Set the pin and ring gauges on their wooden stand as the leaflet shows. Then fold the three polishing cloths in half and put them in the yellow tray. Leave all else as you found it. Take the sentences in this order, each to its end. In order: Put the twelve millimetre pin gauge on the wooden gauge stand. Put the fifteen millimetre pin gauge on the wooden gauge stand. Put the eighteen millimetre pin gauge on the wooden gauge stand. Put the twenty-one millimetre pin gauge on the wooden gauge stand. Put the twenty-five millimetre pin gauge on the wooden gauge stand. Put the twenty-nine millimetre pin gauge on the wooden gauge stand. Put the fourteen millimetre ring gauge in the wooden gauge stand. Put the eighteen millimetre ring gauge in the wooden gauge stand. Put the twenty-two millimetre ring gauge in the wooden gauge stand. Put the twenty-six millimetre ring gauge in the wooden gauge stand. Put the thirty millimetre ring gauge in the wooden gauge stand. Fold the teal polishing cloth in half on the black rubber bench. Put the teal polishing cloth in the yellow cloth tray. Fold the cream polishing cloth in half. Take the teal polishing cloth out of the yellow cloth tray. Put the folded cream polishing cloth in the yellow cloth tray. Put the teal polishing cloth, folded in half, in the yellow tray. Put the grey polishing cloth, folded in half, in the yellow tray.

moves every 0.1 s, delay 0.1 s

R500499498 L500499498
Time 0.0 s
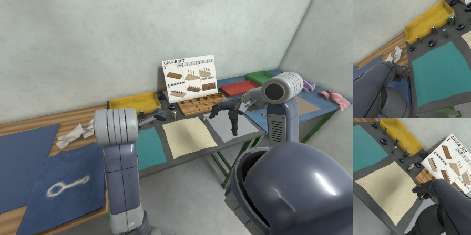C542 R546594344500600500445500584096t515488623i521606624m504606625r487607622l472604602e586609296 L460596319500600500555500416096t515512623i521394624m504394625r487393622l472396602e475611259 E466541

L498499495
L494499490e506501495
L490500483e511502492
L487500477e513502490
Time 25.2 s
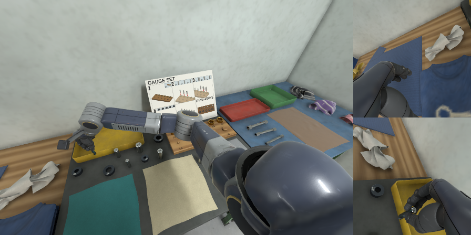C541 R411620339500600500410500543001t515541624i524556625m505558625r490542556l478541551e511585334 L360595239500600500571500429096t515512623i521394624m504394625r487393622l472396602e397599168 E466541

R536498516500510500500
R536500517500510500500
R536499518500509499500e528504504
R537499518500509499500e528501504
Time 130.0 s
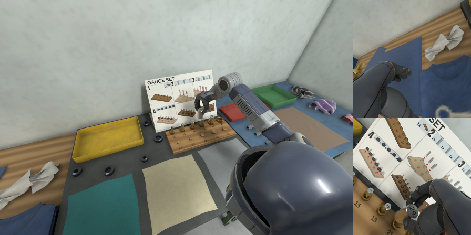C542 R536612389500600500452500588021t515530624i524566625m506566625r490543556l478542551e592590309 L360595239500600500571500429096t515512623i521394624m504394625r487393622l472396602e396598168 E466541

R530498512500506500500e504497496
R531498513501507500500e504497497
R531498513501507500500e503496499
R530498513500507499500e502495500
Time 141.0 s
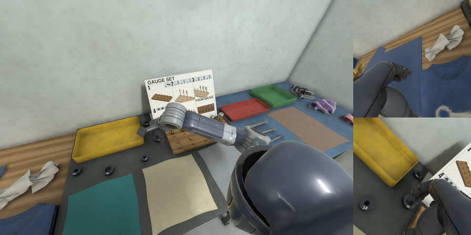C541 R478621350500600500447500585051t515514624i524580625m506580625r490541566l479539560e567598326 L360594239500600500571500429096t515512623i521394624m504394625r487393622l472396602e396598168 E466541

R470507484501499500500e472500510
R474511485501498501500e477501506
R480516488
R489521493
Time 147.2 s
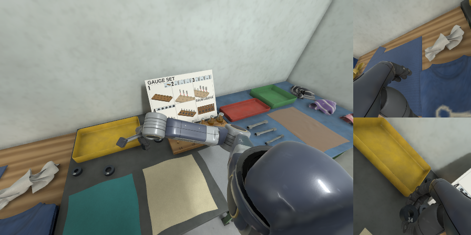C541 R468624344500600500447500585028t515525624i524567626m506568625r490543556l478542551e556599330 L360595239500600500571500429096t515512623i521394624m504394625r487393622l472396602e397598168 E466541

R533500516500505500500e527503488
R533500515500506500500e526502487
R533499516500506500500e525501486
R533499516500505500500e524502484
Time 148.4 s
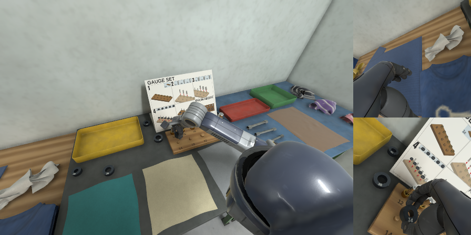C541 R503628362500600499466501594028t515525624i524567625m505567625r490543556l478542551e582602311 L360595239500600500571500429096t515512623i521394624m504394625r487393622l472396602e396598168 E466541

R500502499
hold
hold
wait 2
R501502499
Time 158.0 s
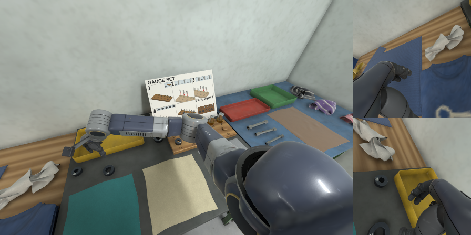C541 R415624334501600499412501548053t515513624i524581625m507581625r490540566l479540559e515588334 L360595239500600500571500429096t515512623i521394624m504394625r487393622l472396602e397598168 E466541

R469499489500492501500
R469499489500493501500
R469500489500493501500
R471501489500493501500
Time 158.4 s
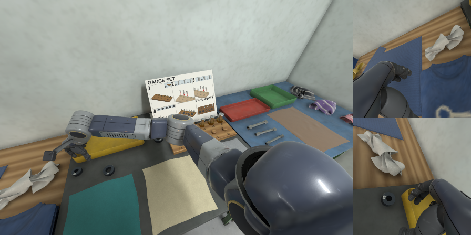C541 R400624330501600499407501537053t515513624i524581625m507581625r490540566l479540559e502585329 L360595239500600500571500429096t515512623i521394624m504394625r487393622l472396602e397598168 E466541

R477508491500494501500e479496487
R484514494500495501500e487499490
R492520498
R498524499
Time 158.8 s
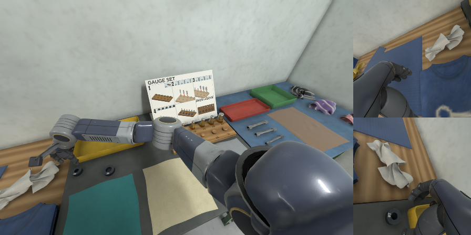C541 R389628326501600499404501528053t515513624i524581625m507581625r490540566l479540559e493584324 L360595239500600500571500429096t515512623i521394624m504394625r487393622l472396602e397598169 E466541

R501522499
R502517499
R502508500
R501502500
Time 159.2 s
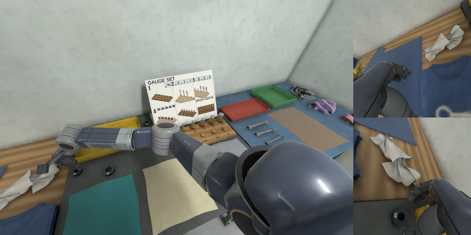C541 R388637326500600499404501528053t515513624i524581625m507581625r490540566l479540559e492588322 L360595239500600500571500429096t515512623i521394624m504394625r487393622l472396602e397598168 E466541

hold
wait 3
R502498500
hold
hold
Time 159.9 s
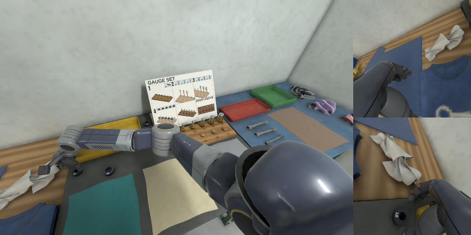C541 R388638326500600499404500528053t515513624i524581625m507581625r490540566l479540559e492588322 L360595239500600500571500429096t515512623i521394624m504394625r487393622l472396602e397598168 E466541

R502499500
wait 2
R502501499
R502504499
R501506500501500500500
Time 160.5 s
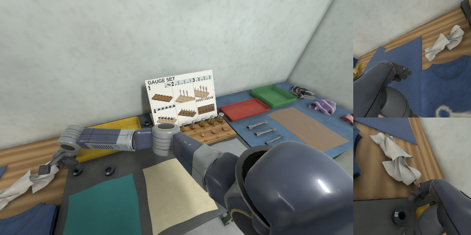C541 R389638326500600499404500528053t515513624i524581625m507581625r490540566l479540559e493588322 L360595239500600500571500429096t515512623i521394624m504394625r487393622l472396602e397598168 E466541

R501508499
R502509499
R502510499
R501510499
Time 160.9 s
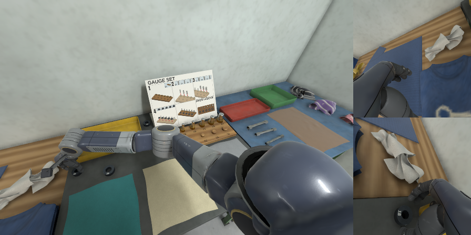C541 R389642326500600500404500528053t515513624i524581625m507581625r490540566l479540559e493590321 L360595239500600500571500429096t515512623i521394624m504394625r487393622l472396602e397598168 E466541

R501509499
R501506500
R501504500
R502502499
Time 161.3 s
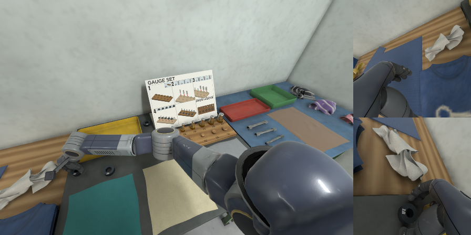C541 R389646326500600500404500528053t515513624i524581625m507581625r490540566l479540559e492592320 L360595239500600500571500429096t515512623i521394624m504394625r487393622l472396602e397598168 E466541

R502500499
hold
Rt500505500i500496500m500496500
Rt500506500i500495500m500495500
Rt500506500i500495500m500495500
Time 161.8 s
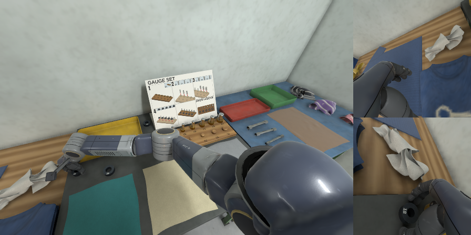C541 R389647326500600500404500528052t515514624i524581625m507580625r490540566l479540559e493592320 L360595239500600500571500429096t515512623i521394624m504394625r487393622l472396602e397598168 E466541

Rt500504500i500495500m500495500
Rt500504500i500495500m500495500
Ri500495500m500495500
Rt500504500i500495500m500495500
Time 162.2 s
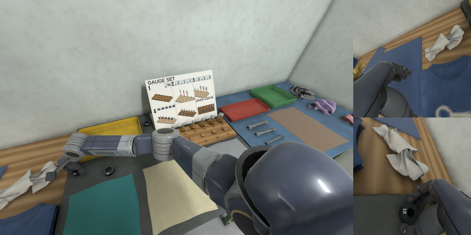C541 R389647326500600500404500528038t515520624i524574625m506573625r490540566l479540559e493592320 L360595239500600500571500429096t515512623i521394624m504394625r487393622l472396602e397598168 E466541

Rt500504500i500499500m499500500
R502499500500501500500t500505499i499497499m500498499
Rt501515497i499493499m500494498r500501498l500500498
Rt502523493i499488497m500488496r500500497
Rt502524493i499487497r500500497l500500497
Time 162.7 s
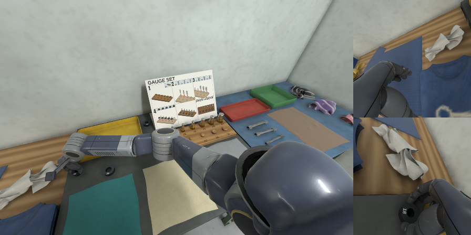C541 R389647326500600500404500529034t515523624i524571625m506571625r490540565l479540559e493592320 L360595239500600500571500429096t515512623i521394624m504394625r487393622l472396602e397598168 E466541

R501499499t502525493i498486497m500487496r500500497
Rr500500497l501501498
Rr500500497l501501498
Ri498486496r500500497l500501498
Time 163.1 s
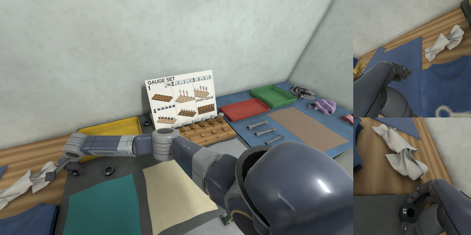C541 R389647326500600500404500529032t515523624i524570626m506570625r490540561l479540555e492592320 L360595239500600500571500429096t515512623i521394624m504394625r487393622l472396602e397598168 E466541

hold
Rt503525492r500501497l500500498
hold
Rl500501498
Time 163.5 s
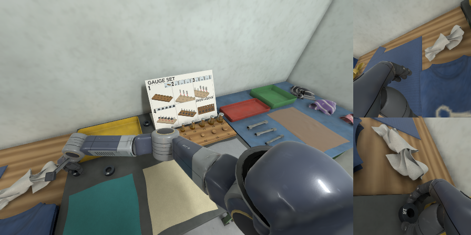C541 R389647326500600500404500529032t515523624i524570625m506570625r490541558l479541553e493592320 L360595239500600500571500429096t515512623i521394624m504394625r487393622l472396602e397598168 E466541

hold
Rr499501499
hold
R501498500
R501492500r500502499
R501485500
R502476500e500488506
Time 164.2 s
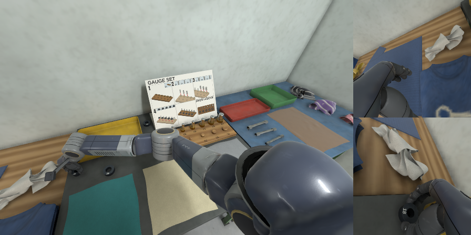C541 R389646326500600500404500529032t515523624i524570625m507570625r490542556l478542551e492592320 L360595239500600500571500429096t515512623i521394624m504394625r487393622l472396602e397598168 E466541

R502469499
R501465500
R502465500
R506468501
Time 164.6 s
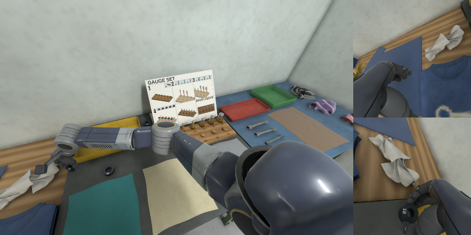C541 R388634326500600500404500529032t515523624i524570625m507570625r490543556l478542551e492586323 L360595239500600500571500429096t515512623i521394624m504394625r487393622l472396602e397598168 E466541

R512474503500501500500
R521483506500504500500e516495513
R529492509500506500500
R534497511500507500500
